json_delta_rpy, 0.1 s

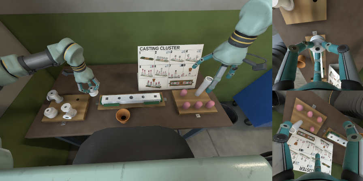R 400 -339 292, 0 0 -100, 0 100 0, 142, tips 0 -82 147, 71 41 147, -71 41 147. L 481 238 143, 0 0 -100, 91 42 0, 26, tips 0 22 146, 18 -10 146, -18 -11 146. Base. Head -3 53. Camera 100 -4 612, 60 -3 -80, -5 -100 0

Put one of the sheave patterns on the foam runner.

{"left": {"position": {"x": -0.8, "y": -24.4, "z": 1.3}, "grip": 0.08}}
